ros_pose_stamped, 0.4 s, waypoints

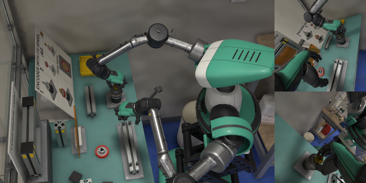R 509 -180 118, -1 1 -100, -95 -32 0, 24, tips 16 27 124, 24 66 126, 6 65 125, -10 43 56, -22 42 51. L 440 64 204, 0 0 -100, -87 50 0, 68, tips 15 -5 124, 24 -88 126, 6 -89 126, -10 -40 66, -22 -39 60. Base. Camera 437 942 1502, -2 -62 -78, -100 -2 4
right_pose: {position: {x: 0.5095, y: -0.1797, z: 0.1175}, orientation: {x: -0.812, y: 0.583, z: 0.005, w: 0.001}}
right_gripper: {position: 0.0237}
right_thumb: {thumb_x: 0.0159, thumb_y: 0.0272, thumb_z: 0.1241}
right_index: {index_x: 0.0241, index_y: 0.0663, index_z: 0.1256}
right_middle: {middle_x: 0.0058, middle_y: 0.0654, middle_z: 0.1252}
right_ring: {ring_x: -0.0099, ring_y: 0.0429, ring_z: 0.0562}
right_little: {little_x: -0.0221, little_y: 0.0421, little_z: 0.0510}
left_pose: {position: {x: 0.4398, y: 0.0642, z: 0.2039}, orientation: {x: 0.502, y: -0.865, z: -0.002, w: 0.001}}
left_gripper: {position: 0.0681}
left_thumb: {thumb_x: 0.0152, thumb_y: -0.0053, thumb_z: 0.1243}
left_index: {index_x: 0.0236, index_y: -0.0882, index_z: 0.1256}
left_middle: {middle_x: 0.0059, middle_y: -0.0885, middle_z: 0.1257}
left_ring: {ring_x: -0.0099, ring_y: -0.0399, ring_z: 0.0663}
left_little: {little_x: -0.0215, little_y: -0.0390, little_z: 0.0598}
base: {forward: 0.0000, left: 0.0000, turn_left: 0.000}

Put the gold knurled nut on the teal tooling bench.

right_pose: {position: {x: 0.5099, y: -0.1801, z: 0.1304}, orientation: {x: -0.807, y: 0.590, z: 0.001, w: 0.000}}
right_gripper: {position: 0.0093}
right_thumb: {thumb_x: 0.0136, thumb_y: 0.0370, thumb_z: 0.1212}
right_index: {index_x: 0.0231, index_y: 0.0593, index_z: 0.1236}
right_middle: {middle_x: 0.0058, middle_y: 0.0616, middle_z: 0.1233}
right_ring: {ring_x: -0.0100, ring_y: 0.0431, ring_z: 0.0561}
right_little: {little_x: -0.0217, little_y: 0.0418, little_z: 0.0518}
left_pose: {position: {x: 0.4504, y: 0.0702, z: 0.1946}, orientation: {x: 0.498, y: -0.867, z: -0.002, w: 0.001}}
left_gripper: {position: 0.0685}
left_thumb: {thumb_x: 0.0153, thumb_y: -0.0049, thumb_z: 0.1243}
left_index: {index_x: 0.0238, index_y: -0.0878, index_z: 0.1256}
left_middle: {middle_x: 0.0059, middle_y: -0.0891, middle_z: 0.1253}
left_ring: {ring_x: -0.0097, ring_y: -0.0400, ring_z: 0.0667}
left_little: {little_x: -0.0204, little_y: -0.0390, little_z: 0.0599}
